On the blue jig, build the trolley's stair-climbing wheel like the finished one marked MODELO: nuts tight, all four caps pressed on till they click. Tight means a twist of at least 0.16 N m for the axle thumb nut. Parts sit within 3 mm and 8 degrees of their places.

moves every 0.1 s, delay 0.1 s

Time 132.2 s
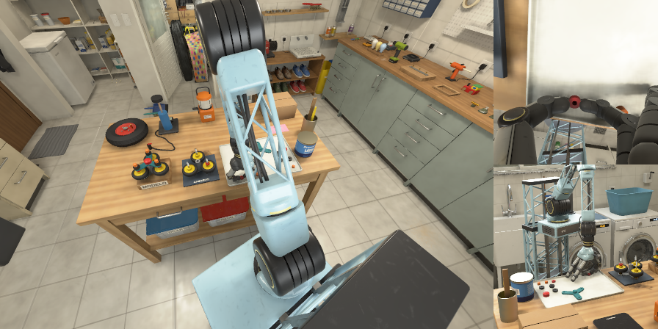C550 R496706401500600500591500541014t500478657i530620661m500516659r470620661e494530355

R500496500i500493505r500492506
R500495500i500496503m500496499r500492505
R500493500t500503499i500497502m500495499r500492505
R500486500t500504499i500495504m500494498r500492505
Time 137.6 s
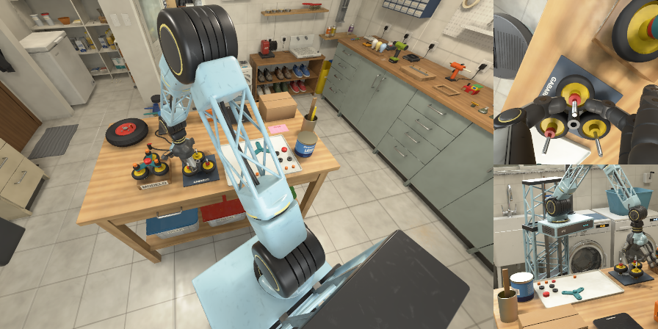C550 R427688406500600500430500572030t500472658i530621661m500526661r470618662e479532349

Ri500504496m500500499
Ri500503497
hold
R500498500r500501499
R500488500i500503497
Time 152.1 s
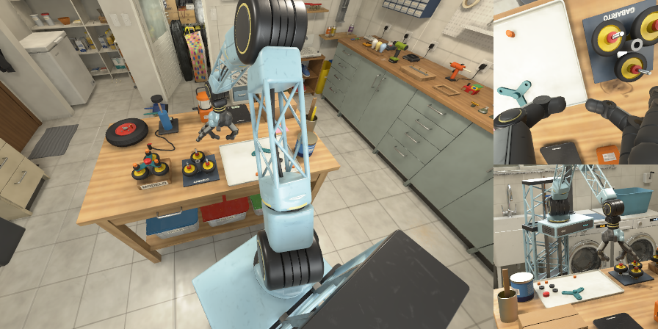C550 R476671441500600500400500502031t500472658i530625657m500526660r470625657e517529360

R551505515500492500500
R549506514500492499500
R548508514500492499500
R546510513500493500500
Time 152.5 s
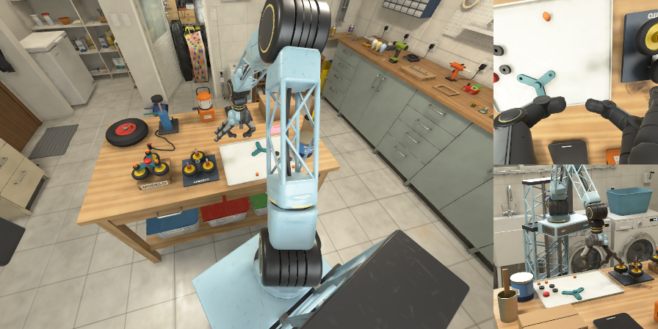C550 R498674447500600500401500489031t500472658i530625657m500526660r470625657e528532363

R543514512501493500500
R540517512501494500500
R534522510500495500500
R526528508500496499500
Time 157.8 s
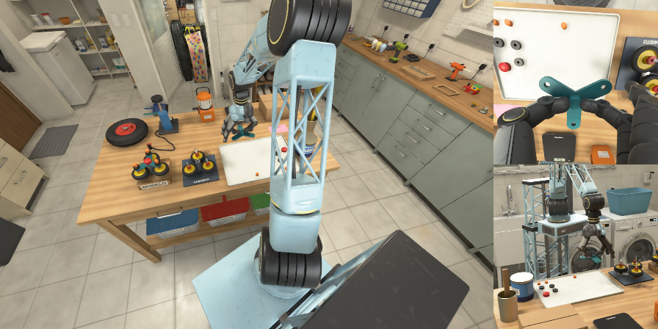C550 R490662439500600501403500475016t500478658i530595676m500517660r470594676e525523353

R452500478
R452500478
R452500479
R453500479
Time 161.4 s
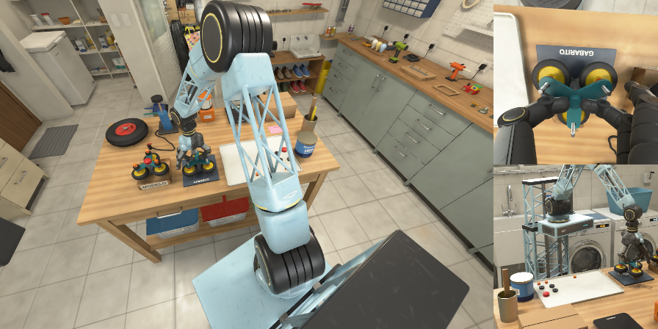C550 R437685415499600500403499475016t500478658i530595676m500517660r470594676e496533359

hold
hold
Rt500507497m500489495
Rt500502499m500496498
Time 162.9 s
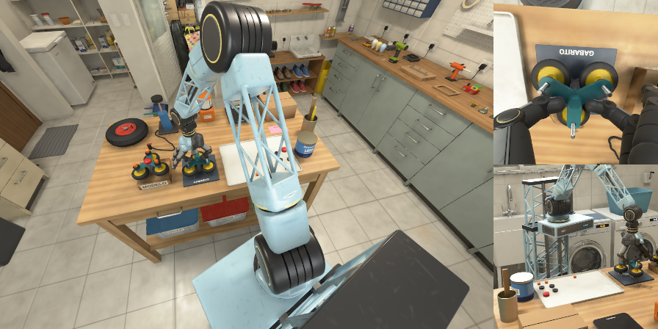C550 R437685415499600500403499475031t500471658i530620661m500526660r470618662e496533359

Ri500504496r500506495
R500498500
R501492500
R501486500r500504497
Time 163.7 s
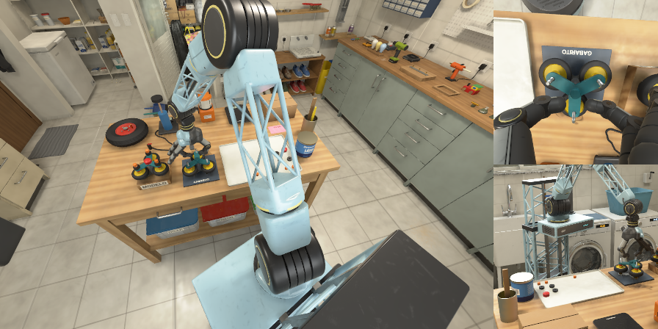C550 R437675415500600500403500475031t500472658i530624657m500526660r470625657e498528354

R500492500
hold
R500500500
hold
hold
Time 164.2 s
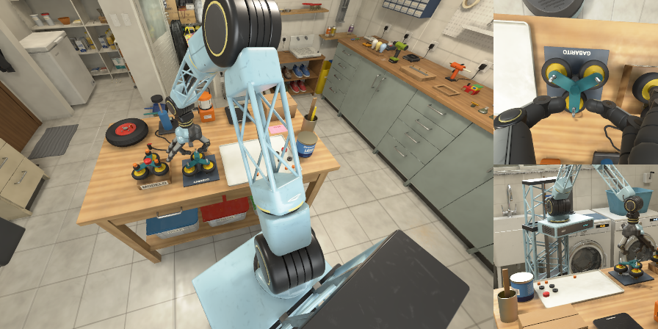C550 R437673415500600500403500475031t500472658i530624657m500526660r470625657e499528353

Rt500493508i500496504m500507506r500495504
Rt500473519i500485512m500527518r500485512
Rt500450519i500475517m500550519r500475517
Rt500448511i500471517m500554510r500473516
Rm500536500r500479510
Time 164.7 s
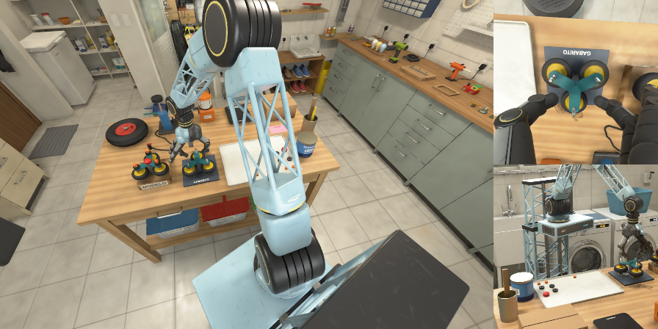C550 R437673415500600500403500475122t500428680i530601673m500574681r470602673e499528353

Rt500483498r500489505
Rt500491497m500505499
hold
R502499500t500497498i500497500m500499499r500497500
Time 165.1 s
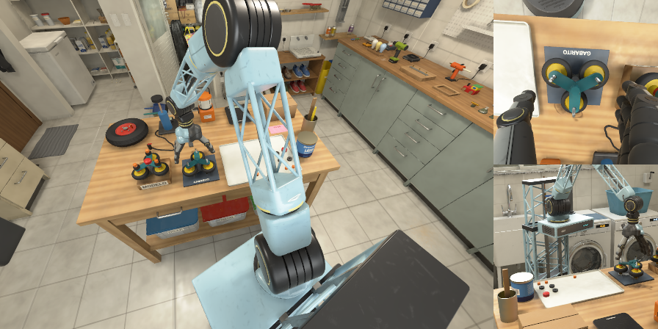C550 R437673415500600500403500475152t500411677i530591678m500590678r470591678e499528353

R510494501500498500500t500503499i500494500m500494500r500494500
R521490503500496500500t500507499i500492500m500491499r500491500
R536491505500495500500t500509500i500491500m500490500r500490500
R547496507500493500500t500510500i500490500m500490500r500490500
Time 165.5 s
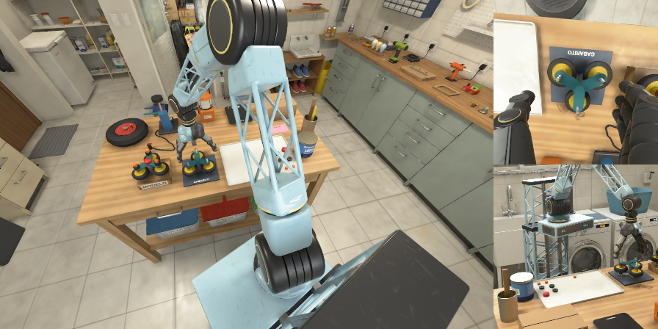C550 R443670416500600500404500471144t500415676i530583678m500582678r470583678e504525351

R553499508500492500500t500509500i500490500m500490500r500490500
R554500508500492500500t500507500i500490500m500490500r500490500
R554502508499492500500t500506500i500489500m500489500r500489500e531496499
R554503508499492499500t500506499i500489500m500489500r500489500e530498500
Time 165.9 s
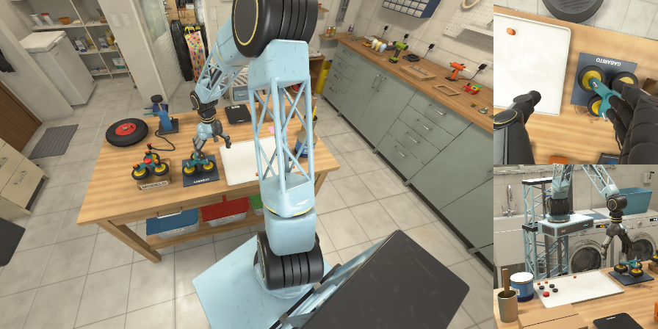C550 R469669420499600500409499459119t500425677i530569678m500568678r470568678e518522350

R554504508500492499500t500507499i500489500m500489500r500489500
R553503508500492500500t500508499i500489500m500489500r500489500
R554503508500492500500t500509500i500489500m500489500r500489500
R555503508500492499500t500510500i500489500m500489500r500488500
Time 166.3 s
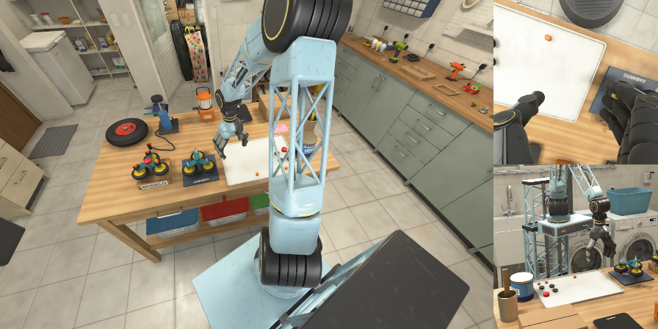C550 R490671423499600500414499449100t500433676i530557678m500556678r470556678e530521349

R554503507500492499500t500510500i500489500m500488500r500488500
R553503507500492500500t500510500i500488500m500488500r500488500
R553504508500492500500t500510500i500488500m500488500r500489500
R553505508500492499500t500510500i500488500m500489500r500489500
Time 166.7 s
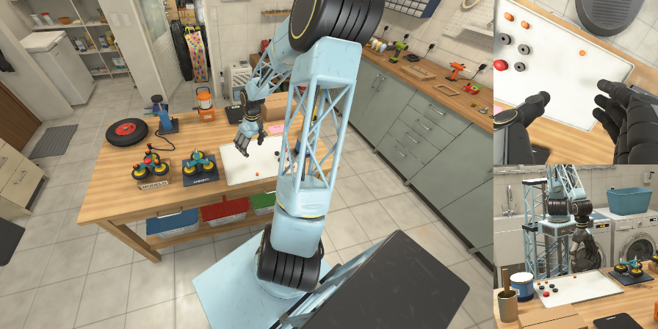C550 R516672426499600500422499437072t500445676i530541678m500540678r470540678e542522348

R551506508500493499500t500510500i500488500m500490500r500489500
R549508507500493500500t500511500i500494500m500495500r500495500
R547512507500493500500t500512500i500496500m500496500r500496500
R543517506501494499500t500512500
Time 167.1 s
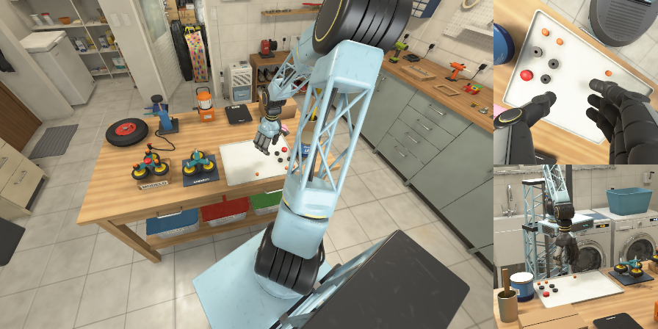C550 R535675429499600499429499430053t500455676i530531678m500531678r470531678e553525350

R535523505501495499500t500508500m500499500r500499500
R527527504500496500500t500503499i500497499m500497499r500497499
R516527503500497500500t500501500i500499500m500499500r500499500
R508523501t500504500
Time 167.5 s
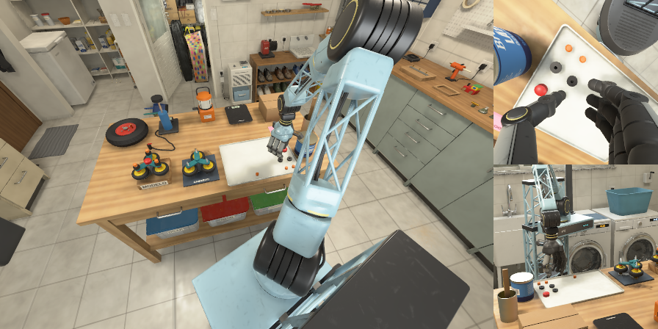C550 R550687431499600499435499424042t500464676i530529678m500529678r470529678e561531355

R501513499t500504500i500499500m500499500r500499500
Rt500509498i500496499m500496499r500496499
R500500500t500502500i500501500m500501500r500501500
hold
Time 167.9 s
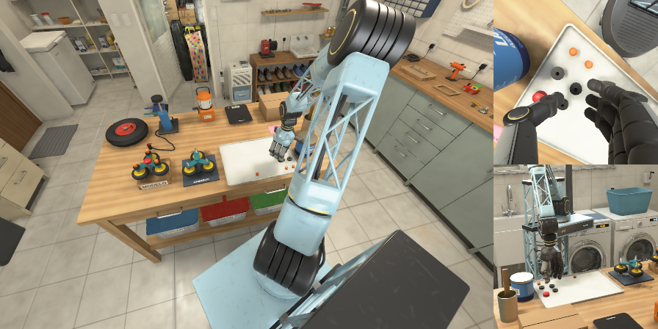C550 R550691431500600500435500424034t500469675i530527678m500527678r470527677e561533357

hold
Ri500501500
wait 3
R500507499
R500516499
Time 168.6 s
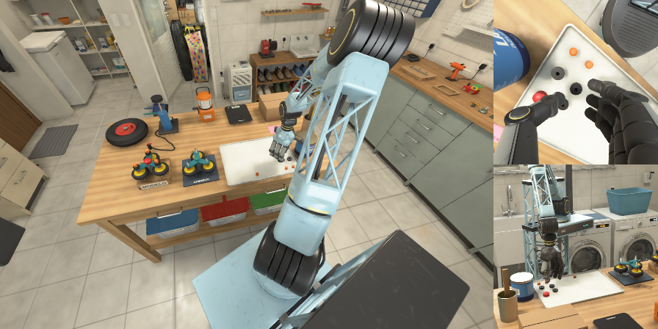C550 R550691431500600500435500424038t500468676i530529678m500529678r470530678e561534358

R500520499
R500518499
R499515499
R499511500
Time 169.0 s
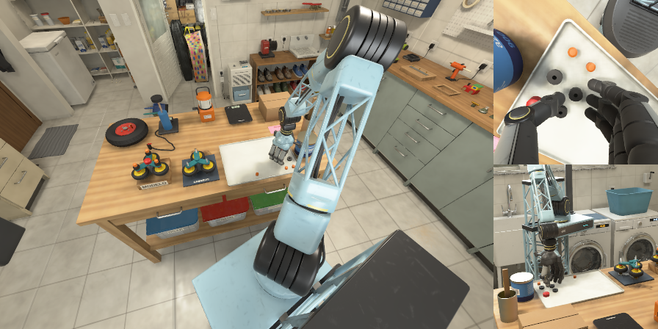C550 R550699431500600500435500424038t500468676i530530678m500529678r470530678e562538363

R500506500
hold
hold
hold
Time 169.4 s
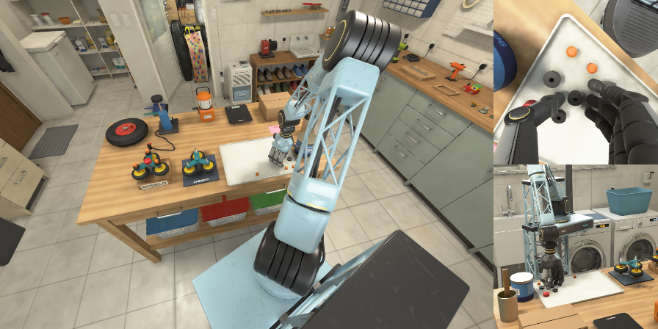C550 R550701431500600500435500424038t500468676i530530678m500529678r470530678e562539363

Rt500502500i500498500m500499500r500499500
Rt500505500i500495500m500495500r500495500
hold
Rt500505500i500495500m500495500r500495500
Rt500505500i500495500m500495500r500495500
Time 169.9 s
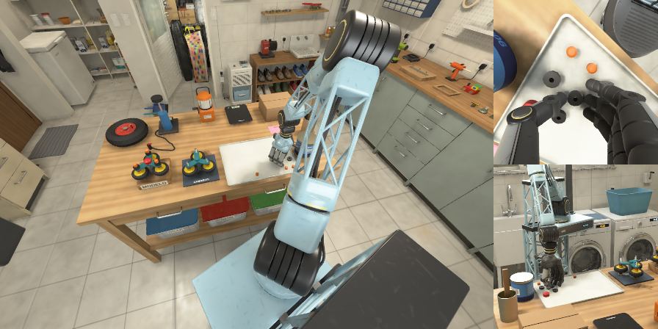C550 R550701431500600500435500424028t500473676i530525678m500525678r470525678e562539363

Rt500505500i500495500m500495500r500496500
Rt500503499i500499500m500498500r500499500
R500500500t500510496i500497498m500495498r500497498
Rt500516493i500494497m500491496r500494497
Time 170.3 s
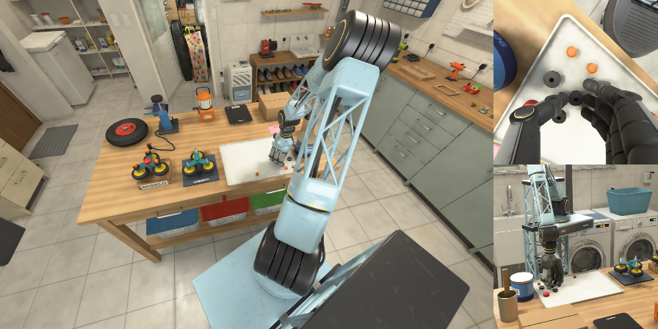C550 R550701431500600500435500424025t500476675i530521678m500524679r470521677e562538363

R500497500t500513495i500495498m500491497r500495498
R500493500i500496499m500488496r500496499
R500487500t500508498m500485496r500498500
R500479500
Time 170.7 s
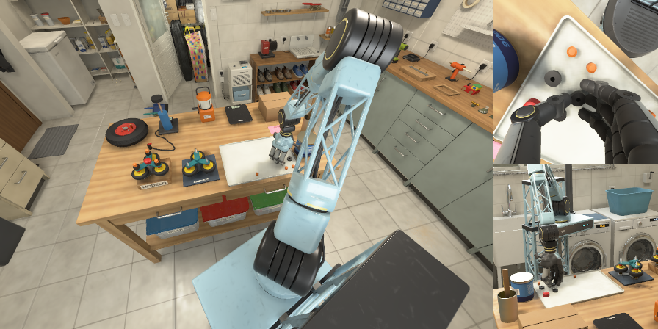C550 R550698431500600500435500424023t500480674i530515675m500527679r470516675e562537362

R497466499500499500500t500507498
R494456498500498500500i500500501
R489452498500496500500t500507498m500486496r500500501
R483452497500494500500t500506499m500487497r500501501
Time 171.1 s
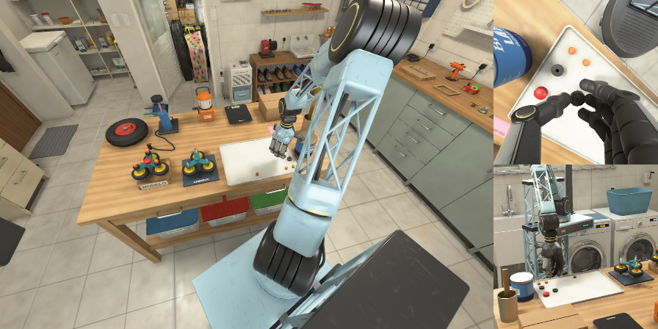C550 R548681430500600500437500422023t500480674i530515676m500526679r470516676e559528351

R474456495499490500500t500505499i500501500m500489497
R466461493499487500500m500490497r500501500
R459470492500485500500t500504499i500502501m500491498r500502501
R455478491500483500500t500503499i500502501m500492498
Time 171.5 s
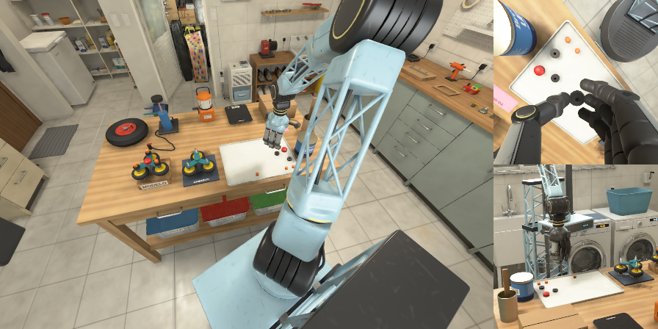C550 R534664427500600501452501412024t500478675i530516676m500525679r470517676e553520341

R453487490499482500500t500502499i500502501r500502501
R453494491499482501500
R453498491500483501500t500502499i500502500r500502500
R453499490500483500500m500492497
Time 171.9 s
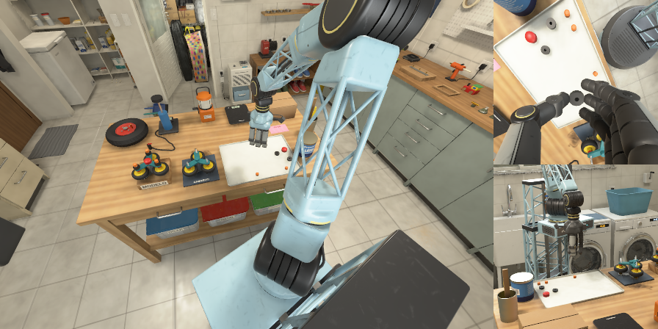C550 R513660423500600500477500403024t500477676i530518677m500525679r470518677e547518340

R453500490500482500500t500504499i500500501m500491497r500500499
R453501491500482501500t500506499i500499500r500499500
R453501491499482501500t500508498i500498500m500491498r500498500
R453500491499482500500i500498499
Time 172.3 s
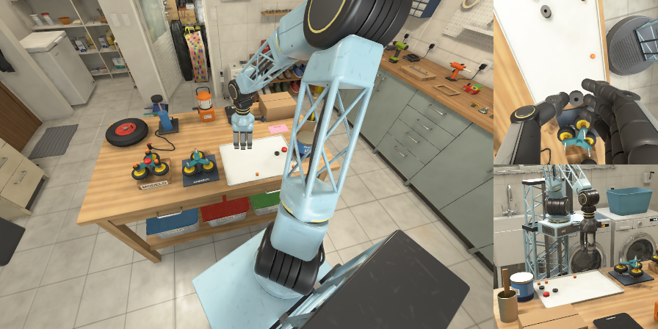C550 R493660419500600500505500400024t500477676i530518677m500524678r470518677e541519343

R452500491500483500500t500506498m500492498
R453501490500483501500t500504499
R453501490500482501500t500503499i500501500m500492497r500501500
R454501491500482501500m500493498
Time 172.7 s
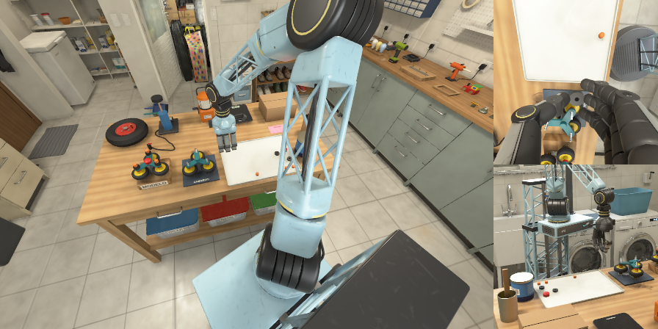C550 R472661415500600500531500405024t500477676i530517677m500524679r470517677e535521349

R455500491500483501500t500502499
R458500491500484501500r500501500
R466501493500487500500t500503499m500492498
R475502495500491500500t500505499
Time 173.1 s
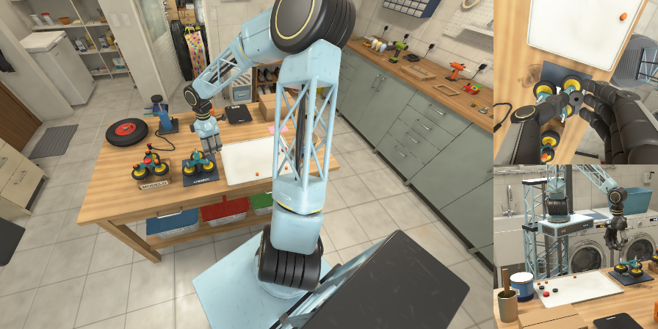C550 R454661412500600500553500415024t500476676i530518677m500524679r470519677e529525355

R487501497500495501500
Rr500499500
R500499500
Rm500493498
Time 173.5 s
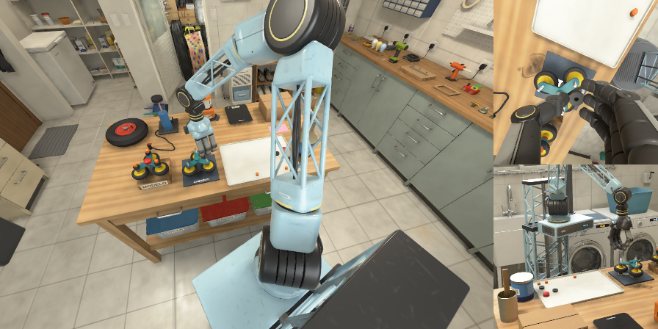C550 R451661411500600500556500417024t500476676i530518677m500524679r470518677e528526356

Rt500504499r500500501
Rm500494498r500501501
Rt500503499
Ri500501501r500501500
Rm500495499
Rt500503499
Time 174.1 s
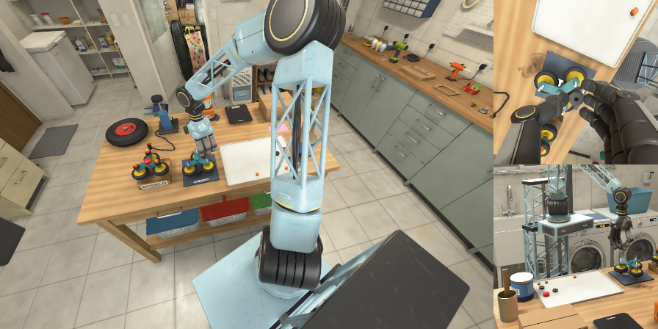C550 R451661411499600500556500417024t500476676i530519678m500524679r470519678e528526356

hold
Rt500502499
R500502500i500501500
R500509500r500501500
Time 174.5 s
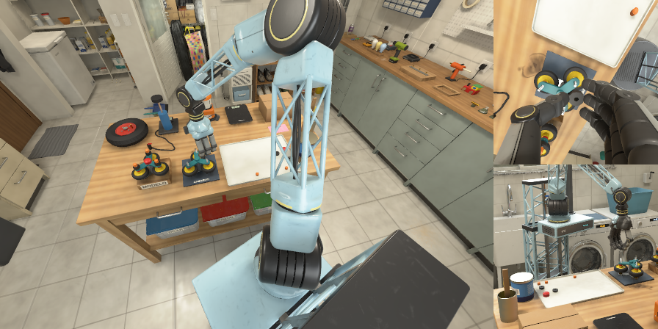C550 R451661411499600500556500417025t500476676i530519678m500524679r470519678e528526356

R500517501t500503499m500494498
R500521501t500504499i500499500r500500499
R500521501t500505499r500499500
R500517500m500494498r500499500
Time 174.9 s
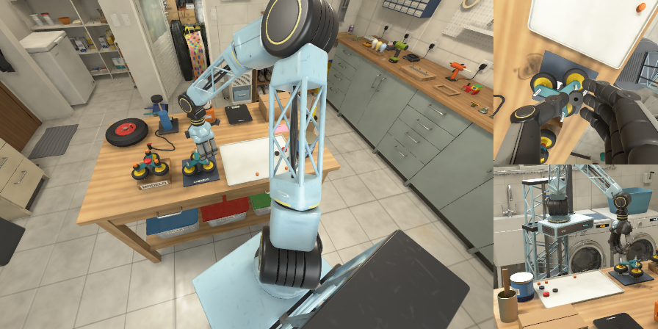C550 R451670412500600500556500417024t500476676i530519678m500523679r470519677e527529361

R500513499t500506498i500499499
R500511500t500505498
R500510500t500504499
R500509500t500503499i500501500m500494498
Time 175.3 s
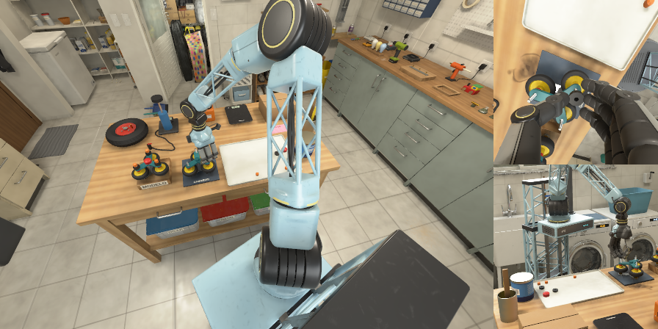C550 R451675411500600500556500417024t500477676i530518677m500524679r470519678e525532363

R500509500m500493498
R500510500t500504499
R500509500
R500505500i500499500
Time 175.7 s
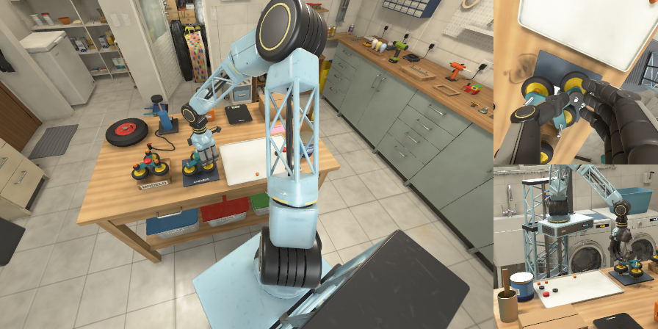C550 R451679412500600500556500417024t500476676i530519677m500523678r470519678e524533365

Rt500505498
hold
hold
R501501500500521499500
R501501500500541499500t500506498m500493498
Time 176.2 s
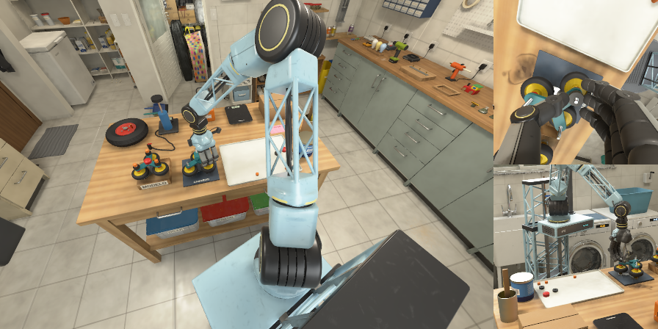C550 R451679412500600500553500415024t500476676i530518677m500523678r470519678e522533365

R500500500500549500500r500499499
R501500500500549500500t500507498
R501500500500549500500
R500501500500549500500i500499500
